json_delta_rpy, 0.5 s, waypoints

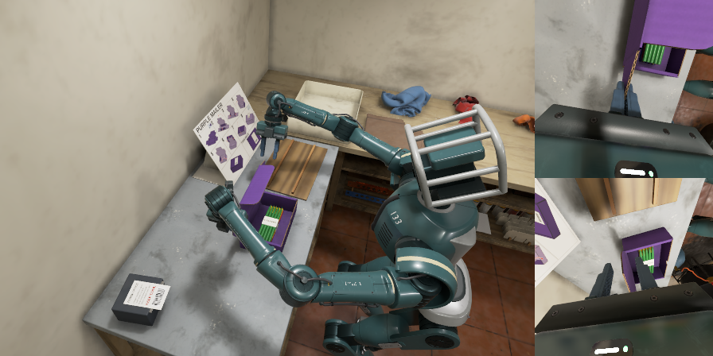R 583 -196 978, -2 37 -93, -100 2 3, 40. L 588 156 946, -2 -32 -95, -100 2 2, 2. Base. Camera 297 771 1803, 21 -70 -69, -95 -31 3

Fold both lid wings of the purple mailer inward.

{"right": {"position": {"x": 1.5, "y": 12.3, "z": -12.9}, "rotation": {"roll": -0.7, "pitch": -0.3, "yaw": 0.4}, "grip": 0.27}, "left": {"position": {"x": -0.2, "y": -0.1, "z": -0.3}, "rotation": {"roll": 0.0, "pitch": 0.2, "yaw": 0.4}, "grip": 0.00}, "base": {"forward": -0.1, "left": 0.1, "turn_left": 0.0}}
